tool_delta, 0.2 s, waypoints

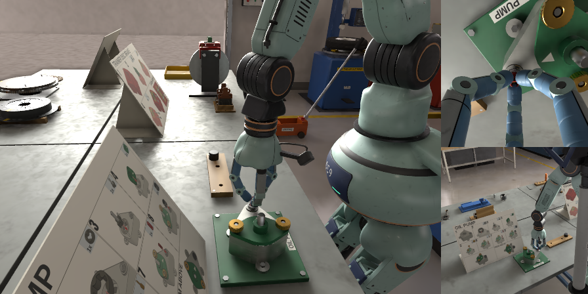R 78 370 514, 0 100 1, -81 0 -58, 6, tips 0 -11 146, 9 5 146, -11 6 145. Base. Camera 456, 1 45 90, 100 -2 0

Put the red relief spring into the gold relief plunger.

R500500504500500500498t500500500i500500500m500500500 B500500500
